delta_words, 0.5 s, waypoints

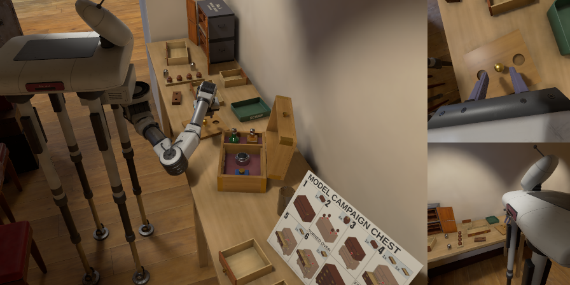R -69 1032 1512, -10 89 44, 97 0 22, 46. Base. Camera 1115, -2 62 79, 100 3 0

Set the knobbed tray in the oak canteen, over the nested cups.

R left 4 down 44 away 19
